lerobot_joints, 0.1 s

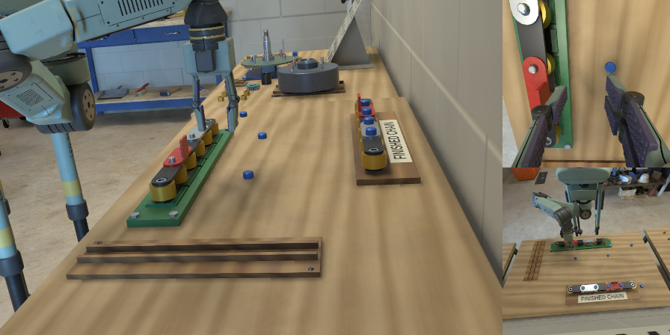R joints 77 114 -67 116 -58 99 -50, 595 -72 120, -1 0 -100, 99 11 -1, 47. Torso joints 581. Base. Camera 933 -1031 380, -26 90 -33, 96 25 -9
{"j1.pos": 76.9, "j2.pos": 113.5, "j3.pos": -67.0, "j4.pos": 116.3, "j5.pos": -58.2, "j6.pos": 98.5, "j7.pos": -49.6, "grip.pos": 39, "t1.pos": 581.1, "forward.pos": 0.0, "left.pos": 0.0, "turn_left.pos": 0.0}

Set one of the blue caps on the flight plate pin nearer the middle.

{"j1.pos": 71.3, "j2.pos": 112.1, "j3.pos": -73.3, "j4.pos": 114.0, "j5.pos": -63.1, "j6.pos": 95.1, "j7.pos": -49.1, "grip.pos": 39, "t1.pos": 581.1, "forward.pos": 0.0, "left.pos": 0.0, "turn_left.pos": 0.0}
